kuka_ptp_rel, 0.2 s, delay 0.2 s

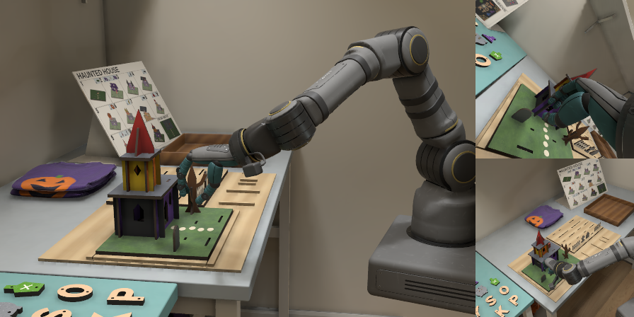R joints -43 25 24 92 -80 60 101, 436 396 117, 41 -1 -91, 91 5 41, 18, tips 13 24 104, 18 54 105, 4 55 105. Torso joints 401. Base. Camera -56 1245 415, 42 -88 -23, -90 -43 -1

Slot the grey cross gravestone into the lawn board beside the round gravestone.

PTP_REL {A1 5.92, A2 -7.43, A3 -1.97, A4 6.83, A5 5.70, A6 -8.91, A7 -7.67}
GRIP(14.6)
SET_thumb({thumb_x 0.0, thumb_y 2.7, thumb_z 0.5})
SET_index({index_x 0.0, index_y 1.2, index_z -0.6})
SET_middle({middle_x 0.0, middle_y -1.9, middle_z 0.0})
